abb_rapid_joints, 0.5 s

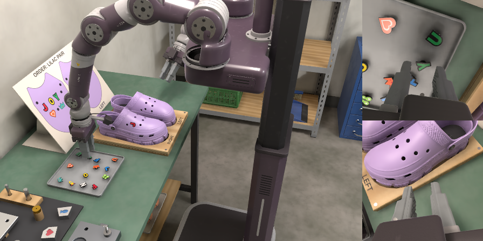R joints 34 43 71 73 -95 -44 -13, 329 -182 141, 28 65 -70, 94 -33 7, 24. L joints 6 76 29 57 -1 19 3, 474 234 42, -1 0 -100, 15 -99 -1, 32. Torso joints 926. Base. Camera -174 1099 903, 26 -77 -58, -95 -31 -1
T_ROB_R: MoveAbsJ [34.1,42.5,70.6,72.6,-95.2,-44.5,-13.4], vmax, fine, tool0;
T_ROB_R: g_MoveTo 24.0;
T_ROB_L: MoveAbsJ [6.2,76.1,28.8,56.7,-0.9,18.8,3.1], vmax, fine, tool0;
T_ROB_L: g_MoveTo 32.2;
Set_torso [925.6];
Set_base [0.0,0.0,0.0];

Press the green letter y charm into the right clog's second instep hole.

T_ROB_R: MoveAbsJ [34.0,42.5,70.6,72.6,-95.1,-44.4,-13.4], vmax, fine, tool0;
T_ROB_L: MoveAbsJ [6.0,82.0,26.7,52.0,-0.9,19.8,3.2], vmax, fine, tool0;
Set_base [0.1,-0.1,0.0];
